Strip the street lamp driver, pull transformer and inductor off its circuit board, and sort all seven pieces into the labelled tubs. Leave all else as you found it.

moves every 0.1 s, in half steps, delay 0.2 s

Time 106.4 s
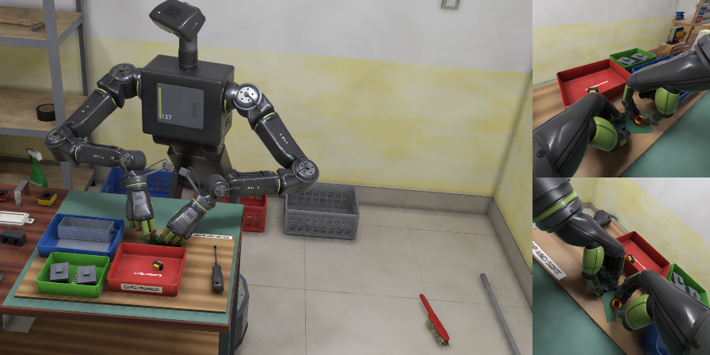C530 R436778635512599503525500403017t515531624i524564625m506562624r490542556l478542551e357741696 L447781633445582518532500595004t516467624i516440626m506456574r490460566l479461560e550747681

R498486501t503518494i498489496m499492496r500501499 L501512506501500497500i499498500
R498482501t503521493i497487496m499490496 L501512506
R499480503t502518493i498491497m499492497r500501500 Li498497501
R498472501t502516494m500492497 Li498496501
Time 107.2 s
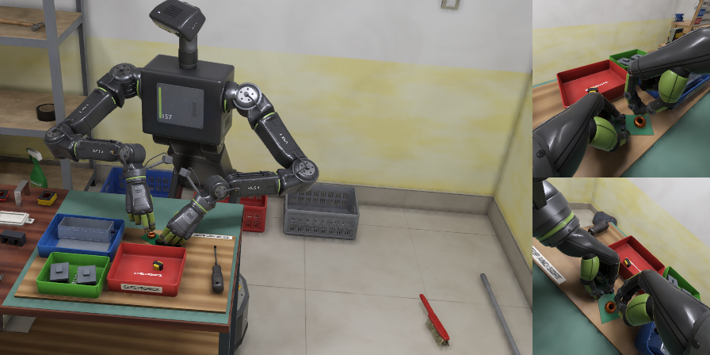C530 R436772635512599503525500403000t517547619i523556623m506553621r490543556l478542551e357738695 L447781632445582517532501595002t515466624i516442625m506456574r490460566l479461560e550748681

Rt500501502i501497501m500497501 Lt500501501i499494502
Rt500504500i500496500m500495500 Li499493502
R498498501t500505500i500495500 Li498492501
Ri500495500m500499500 L498498501500500500500
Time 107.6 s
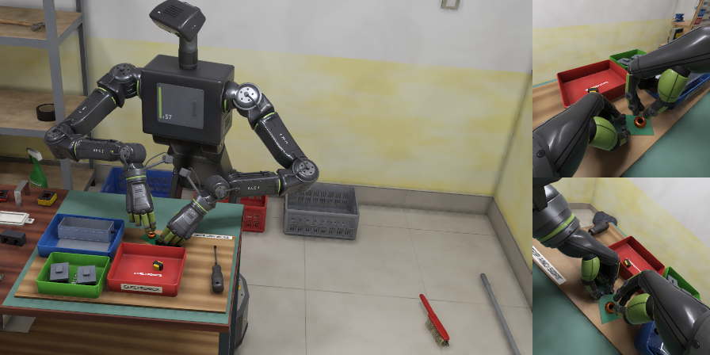C530 R437772635512599503525500403002t515539625i524556626m507554625r490540566l479539560e357738694 L447781632445582517532501595003t515467624i516442625m506456574r490460566l479461560e550748681

Rt501512496i499494498m499495497r500500499l500501499 Lt499502500i497492501
Rt503523490i497490495m499489494r500500497l501500497 Lt499501500i498493502
Rt504529486i496488494m498486492l501500497
Rt503526487r500500497l501500497 Lt500499500
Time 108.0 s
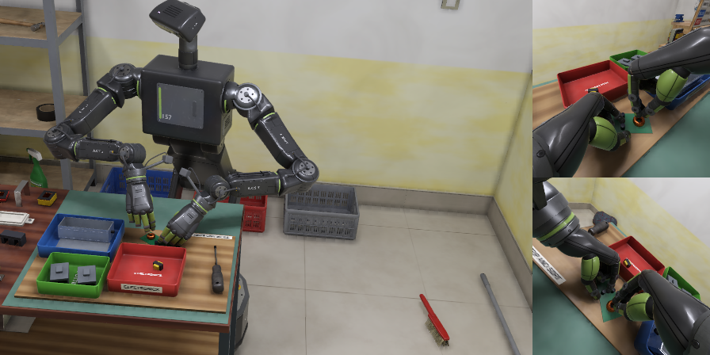C530 R436772635512599503525500403000t515544624i524551625m506552625r490540566l479539559e357738694 L447781632445582517532501595006t515468625i515438625m506456574r490460566l479461560e550748681

Rt502519491i499491497m497491496r500500497l501500497
Rt501510495i500495498m497496498 Li499498500
Rt500501499i501500500m497500501r500500497l500500498 Li499499500
Rt500500499m499500500r500501497l500500498
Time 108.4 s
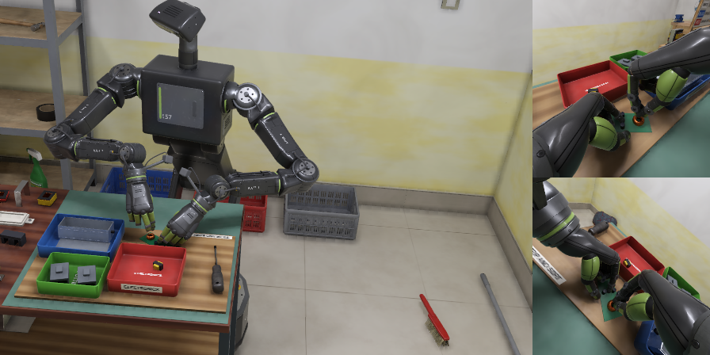C530 R436772635512599503525500403000t516546623i524552625m507551625r490540561l479539555e357738694 L447781632445582517532501595006t515467625i515436626m506456574r490460566l479461560e550747681

Rt500500499r500500498 Lt500495500i500506500
Rt500496500i501504501m500504501r500500501l500500501 L500500500i501507500
R501498502500502500500t500486501i501512501m500514501r500500503 L502498495t500495500i501509499
R502500504500504500500t500478501i501519501m500519501r500500504l500501504 Lt500495500i501510499
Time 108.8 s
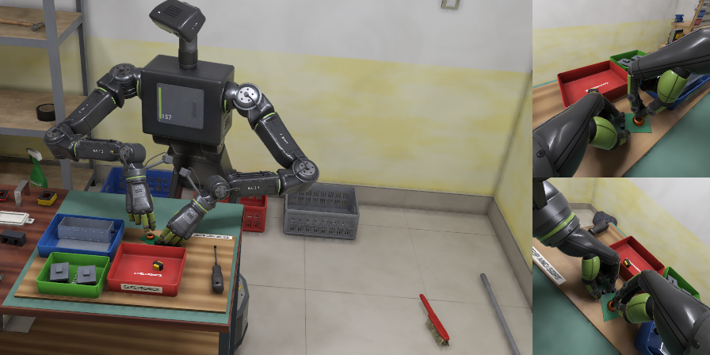C530 R436772635512599503525500403000t515543623i524553625m506551625r490540559l479539553e357738694 L447781632445582517532502595003t515465625i515437627m506456574r490460566l479461560e550747681

R502500504500504500500i500516500m500517500l500500504 L500498500t500495498i501506498
Rr500500502 Lt501487495i502512495m500500498r500500498l500500498
R501498502500502500500i499503499r500500502 Lt502480491i503519491m500500497r500500497
R501498502500504500500r500500502l500500502 Lt502483494i503514494m500500497l501500497
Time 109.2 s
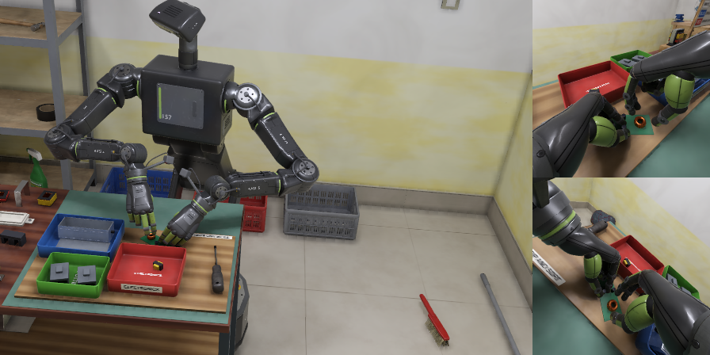C530 R437773635512599503523500403033t515523624i525571626m506571626r490540563l479539557e358738694 L448780631445582517532501595000t515464625i516444627m506456574r490460566l479461559e550747681

R501498502498504501500r500500502 Lt502490497i502509497m500500497r500500497
R499498503498504501500i500499500m501499499 Lm500500497r500500497l501499498
Rt500501500 Lm500500497l501500498
R501498502499502498500 L498496505500496500500i501511496m500500497r500500497l500500498
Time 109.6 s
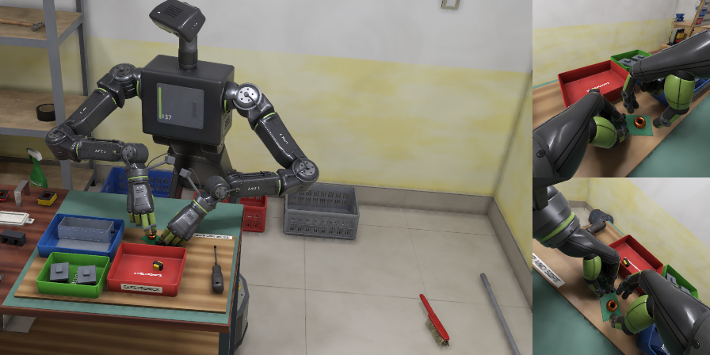C530 R437773635512599502521500402037t515521624i524573625m506573626r490540565l478539560e358738694 L448781631445582518532501595000t515462624i517443626m506456570r490460562l479461556e550747681

R501500502499504498500 L499496507500490500500
L500496511500484500500t502490497m500500497r500500497l500500498
R500498504500502500500 L500496511500482500500m500500497l500499498
L501498513498482501500r499499498l500499498
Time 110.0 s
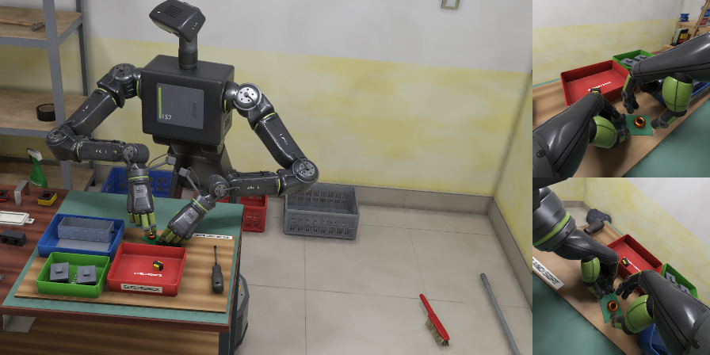C530 R437773635512599502518500402035t516522624i524572626m507572625r490540566l478539560e359739694 L448781632444582515527501596000t515463624i516443626m506456567r491460559l479460554e550748682

L500498511498480501500m500499497
R498498501 L499498513500480500500
L498496512500482500500r500499499l500499499
L500496509500488500500
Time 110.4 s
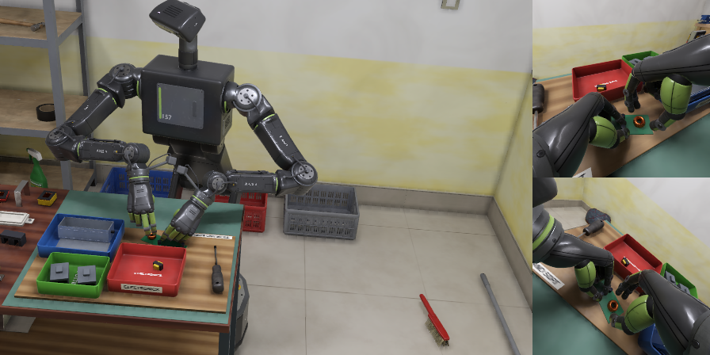C530 R437773636512599502518500402035t516522624i524572626m507572625r490540566l478539560e359739694 L448781633442581506513501599000t515463624i516443626m507455564r490459557l479459552e550752684

L500498504
Lt502488496i502511496r500498499
Li502512496
R501500502 Lt502487496
R503510501500496500500 L499502503i502513495
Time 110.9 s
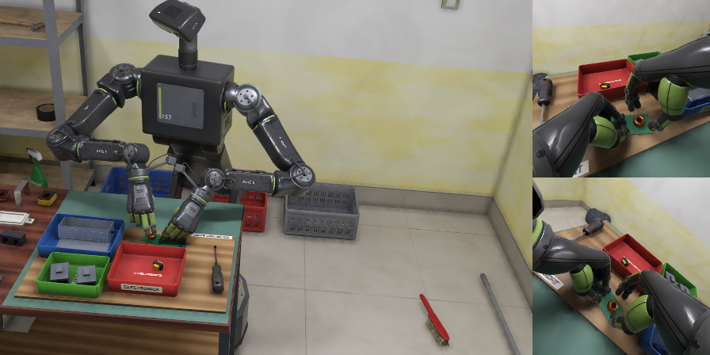C530 R437773635512599502518500402035t516522624i524572626m507572625r490540566l478539560e359739694 L448780634442581502506501600000t515463624i516443626m507455563r490458556l478458551e548754686

R503520501500492500500 L499506503
R503524501500492500500 L499508503t501487495i502514495
R498522501 L499512503t502485494i503514494
R498516501 Lt502483494i503516494
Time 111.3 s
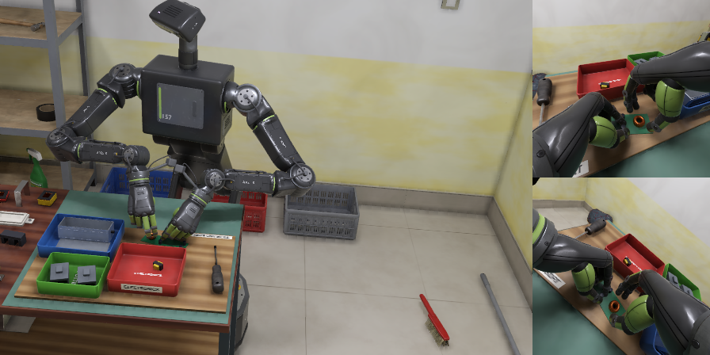C530 R438775635512599502520500402035t516522624i524572626m507572625r490540566l478539560e359740694 L448781634442581502506502600000t515463624i516444626m507455563r490457556l478458551e548755686

R498512501 Lt502480492i503518493
R499508503 Lt502479491i503519492
R499502503
Lt502480492
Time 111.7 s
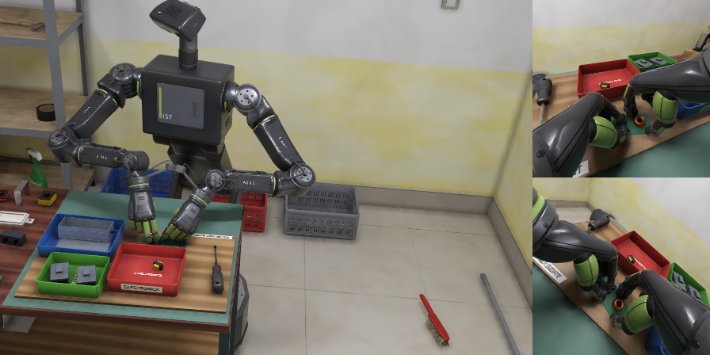C530 R438779635512599503522500402035t516522624i524572626m507572625r490540566l478539560e359742695 L448781634441581502506502600000t516463624i517445626m507455563r490457556l478458551e548755686

L498508501501500497500
hold
Rt499504501i500494500m500496501
R498498501
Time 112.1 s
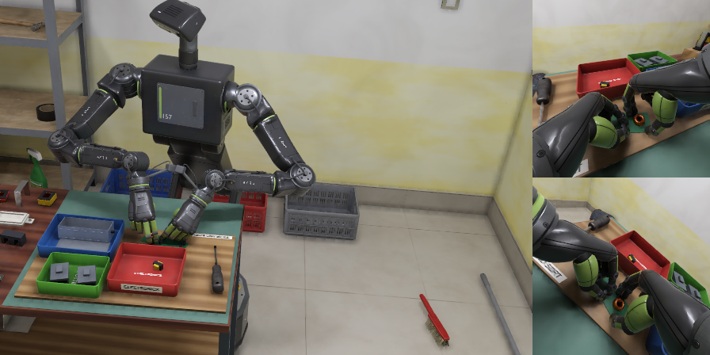C530 R438779635512599502522500402035t516522624i524572626m507572625r490540566l478539560e359742695 L448782635442581502506502600000t517461624i521445626m507455563r490457556l478458551e548755686

R498496501t500504500i499494500m500495500
R499498503t500506500i499494500m500494500
Rt500506500i500494500m500494500 Lt502482493i498519491
Rt500505500i500499500m500495500
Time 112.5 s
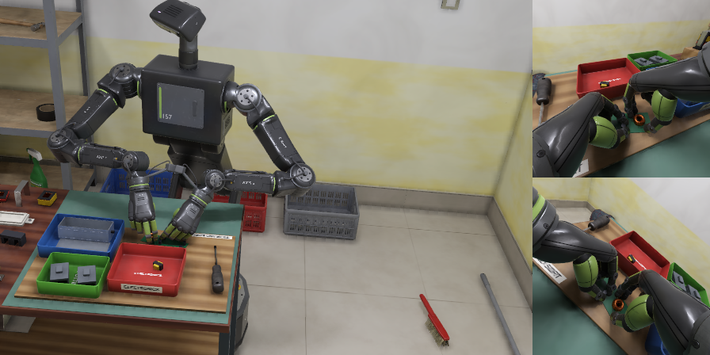C530 R438779635512599502522500402028t515525625i524566626m507570626r490540566l478539560e359742695 L448782635442581503506501600000t517461624i521445626m507455563r490457556l478458551e548755686

Rt500506499i500500499m500499499
Rt500506498i499494498m500496498 Lt500483494i494513494
Rt501519493i498485495m499489495r500501498l501500498 Li495508496
Rt503530487i497479493m499482492r500500497 L502506499
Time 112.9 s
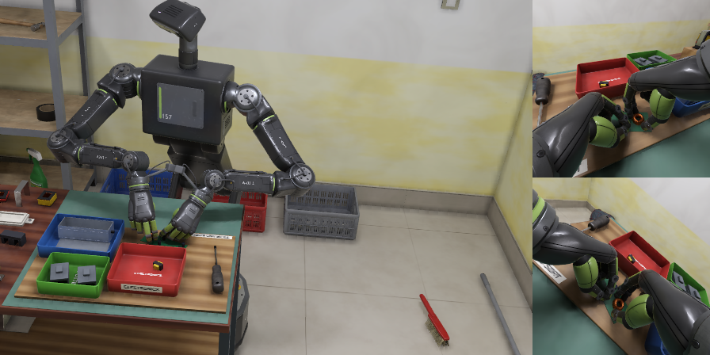C530 R438779635512599502522500402020t515531625i524565626m507566626r490540566l478539560e359742695 L448782635442581503506501600000t516457622i524454622m507455563r490457556l478458551e548755686

Rt503533484i496477491m499480491l501500497 Lt502504502i496497502m500501512r500503510l501502509
Rt503532485r500500497 Lt505497499i499502499m500502510r500503509l501502507
Rr500500497l501500497 Lt506489496i501509496m500501505r500501504l500501504
Rt502531485r500500497 Lt506482493i502514492m500500497r500500497l500500498
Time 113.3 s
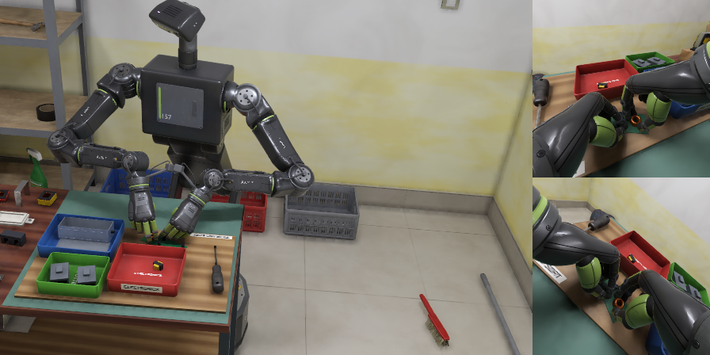C530 R438779635512599502522500402016t516534624i524563626m506565625r490540563l479539558e359742695 L447781635441581502507502600000t510457622i518452624m507456565r490458558l479459553e548755686

Rm499482492r500500497l500500498 Li502514493m500500497r500500497
Rt501532485r500501497l500500498 Lt506484495i502512495m500500498r500500498l501500498
L503506501t505493497i500505497m499500500r500499500l501500500
Rl500501498 L501498502t505510501i498487501m500500503r500500502l500500502
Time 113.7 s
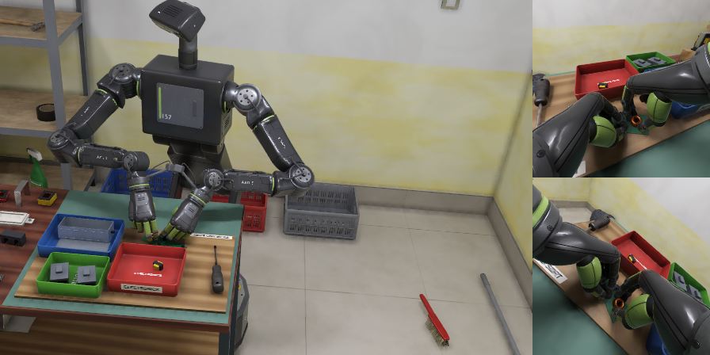C530 R438779635512599502522500402016t517533624i524563626m506565625r491540560l479539555e359742695 L447781635442581502507502600000t511457623i519453623m507457569r490460561l479460556e548755686

Ri497478492r499501498 L503488501t505523502i498473502m500500505
L504476498t505524502i497472503m500500505
L507476495500506500500i497474502m500500502r500500502l500500502
Ri495481492r500502499l500501499 L506482493500512500500i499489500m500500501
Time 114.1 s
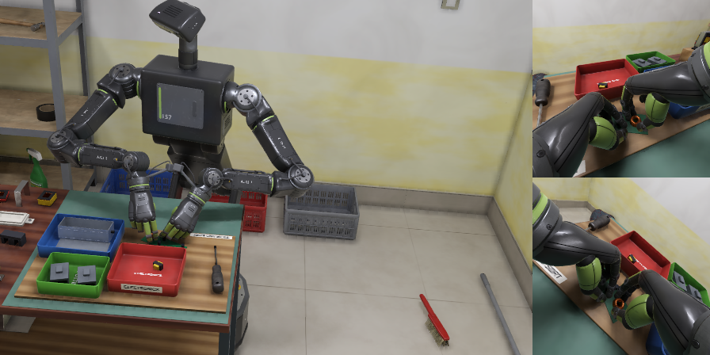C530 R438779635512599503522500402015t517533624i524563626m506565625r490541557l479540552e359742695 L447780635442582503506501600000t514466624i517445623m506457571r490460562l479461557e547755685

L506490489499518498500r500500502l500500502e514470487
L506496489501522497500i500502500r500500502
L508498488502522499500
L506498489500522500500
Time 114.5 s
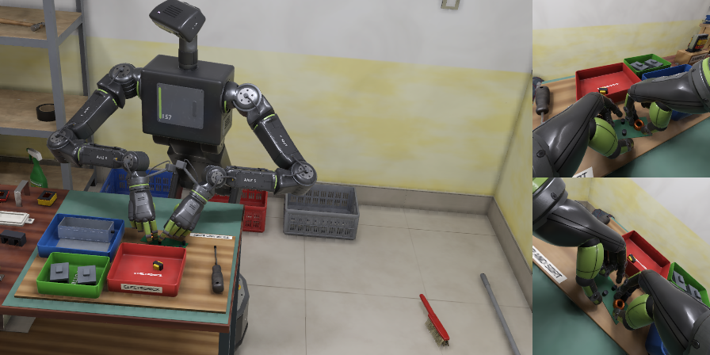C530 R438779635512599503522500402015t513533624i523561626m507565625r490543556l478541551e359742695 L448776633444582508516501599029t515483624i515421625m506457574r490460565l478461559e550749682

L506496489500522500500i500501500
L506496489500522500500
Rt506533485l500501500 L506496489500522500500
L504498489500522500500
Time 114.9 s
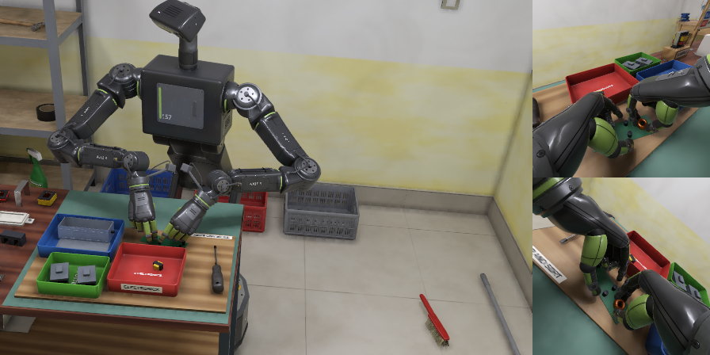C530 R438779635512599503522500402015t513533624i523561625m506565625r490543556l478541551e359742695 L450776631446582517530500595028t515483624i515423625m506457574r490460566l478461559e551745681

L503496492500514500500
hold
hold
hold
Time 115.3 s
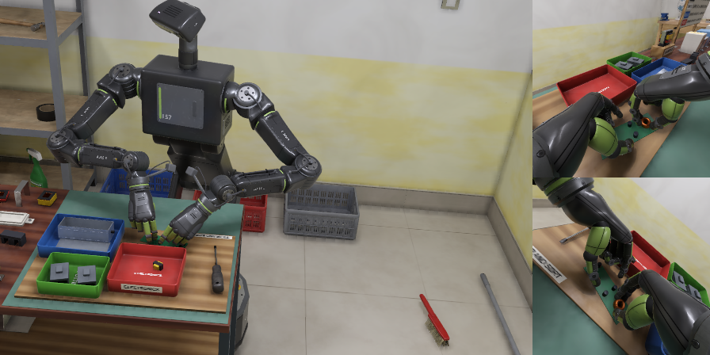C530 R438779635512599503522500402015t513533624i523561625m506565625r490543556l478542551e359742695 L451776628448582525544500590028t515483624i515423625m506457574r490460566l478461559e551742679

hold
L491502510500490500500
Rt507533484 L483506516500480500500
L483508516500480500500
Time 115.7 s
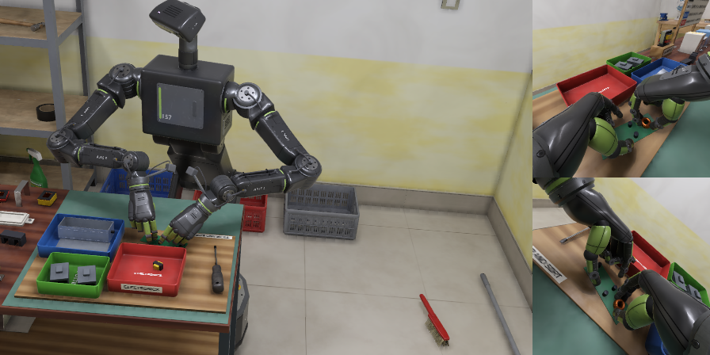C530 R438779635512599503522500402015t513533624i523561625m506565625r490543556l478542551e359742695 L451776628448582525543500590028t515483624i515423625m506457574r490460566l478461559e551742679

L486508513500484500500
L489512509
L492514506
hold
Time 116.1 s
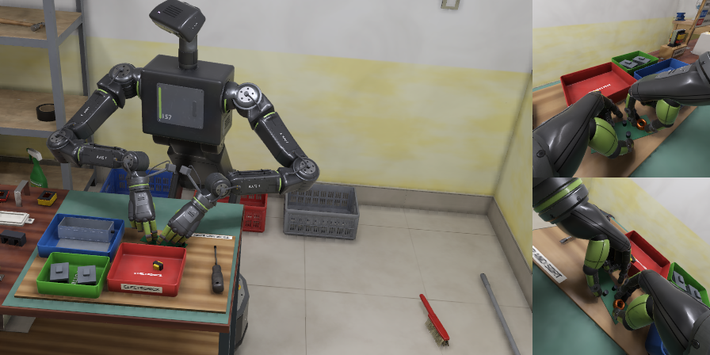C530 R438779635512599503522500402016t514532624i523561626m506564625r490543556l478542551e359742695 L448778631445582518531500595028t515483624i515423625m506457574r490460566l478461559e550746680

hold
hold
L499498503t500495500i500506500
hold
Lt500495500i500506500
